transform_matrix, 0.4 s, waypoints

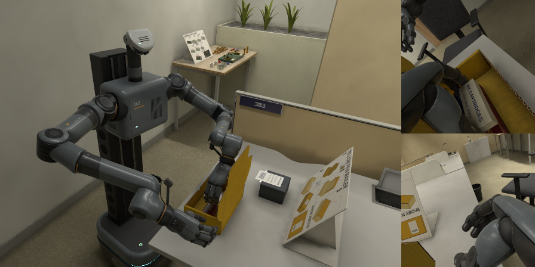R 684 -265 169, 20 80 -57, 97 -24 0, 36, tips 17 21 123, 26 73 124, 6 73 124, -15 73 121. L 557 -44 83, -1 1 -100, -18 98 1, 73, tips 16 -5 124, 28 -94 125, 6 -95 124, -16 -90 121. Base. Camera 1045 -814 875, -52 70 -49, 78 62 5
right matrix: 0.140 0.970 0.200 0.684 0.554 -0.244 0.796 -0.265 0.821 -0.001 -0.571 0.169; gripper: 0.036; thumb: 0.017 0.021 0.123; index: 0.026 0.073 0.124; middle: 0.006 0.073 0.124; ring: -0.015 0.073 0.121
left matrix: -0.983 -0.183 -0.006 0.557 -0.183 0.983 0.005 -0.044 0.005 0.006 -1.000 0.083; gripper: 0.073; thumb: 0.016 -0.005 0.124; index: 0.028 -0.094 0.125; middle: 0.006 -0.095 0.124; ring: -0.016 -0.090 0.121
base: 0.000 0.000 0.000

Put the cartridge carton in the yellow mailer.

right thumb: 0.016 0.021 0.124; index: 0.026 0.073 0.125
left matrix: -0.982 -0.186 -0.003 0.560 -0.186 0.982 0.005 -0.044 0.002 0.005 -1.000 0.046; gripper: 0.059; thumb: 0.020 -0.033 0.122; index: 0.026 -0.074 0.125; middle: 0.006 -0.089 0.124; ring: -0.017 -0.090 0.121
